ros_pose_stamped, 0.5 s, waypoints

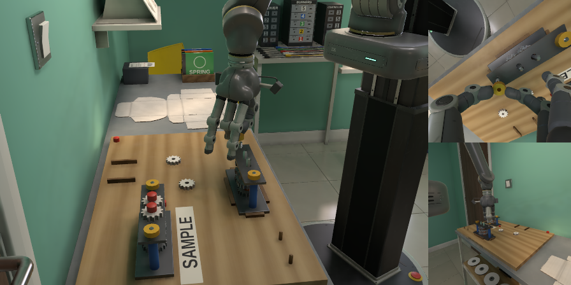R 491 -6 136, 0 -1 -100, 87 49 0, 20, tips 0 -23 158, 30 94 176, 0 20 160, -30 94 176. Base. Camera 1016 761 555, -46 -78 -43, -86 51 0
pose: {position: {x: 0.4913, y: -0.0062, z: 0.1362}, orientation: {x: 0.506, y: 0.862, z: -0.003, w: 0.001}}
gripper: {position: 0.0199}
thumb: {thumb_x: 0.0000, thumb_y: -0.0234, thumb_z: 0.1578}
index: {index_x: 0.0303, index_y: 0.0939, index_z: 0.1760}
middle: {middle_x: 0.0000, middle_y: 0.0198, middle_z: 0.1605}
ring: {ring_x: -0.0303, ring_y: 0.0940, ring_z: 0.1760}
base: {forward: 0.0000, left: 0.0000, turn_left: 0.000}

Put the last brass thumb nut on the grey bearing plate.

pose: {position: {x: 0.4861, y: -0.0040, z: 0.1359}, orientation: {x: 0.523, y: 0.852, z: 0.000, w: -0.002}}
gripper: {position: 0.0053}
thumb: {thumb_x: 0.0000, thumb_y: -0.0157, thumb_z: 0.1538}
index: {index_x: 0.0303, index_y: 0.0940, index_z: 0.1760}
middle: {middle_x: 0.0000, middle_y: 0.0079, middle_z: 0.1549}
ring: {ring_x: -0.0303, ring_y: 0.0941, ring_z: 0.1759}
base: {forward: -0.0001, left: 0.0000, turn_left: 0.000}
